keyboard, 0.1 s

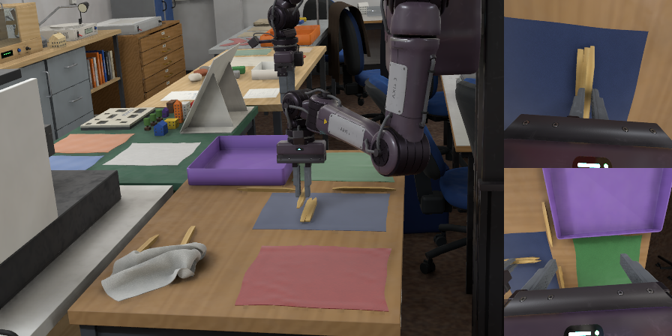R 71 393 1962, 0 100 0, 20 0 98, 110. L 82 568 1658, -2 99 -10, -98 0 21, 11. Base. Camera 618, -2 29 96, 100 7 0

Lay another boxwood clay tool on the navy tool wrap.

L> d11 f3 x3
